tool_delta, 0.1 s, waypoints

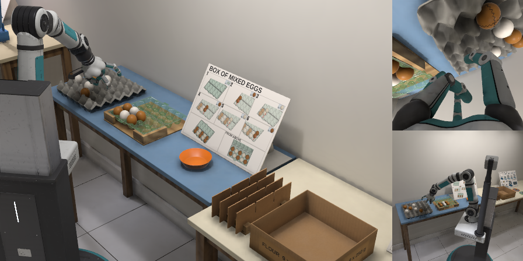R -399 1023 2210, 27 86 43, 45 -51 73, 104, tips 0 28 100, 33 -11 147, 45 61 146, -45 61 146, -33 -11 147. Base. Camera 1137, 0 50 87, 100 0 0

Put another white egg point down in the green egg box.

R527515509500498506499t500500500i500500501m500501500r500501500l500500500 B499500500
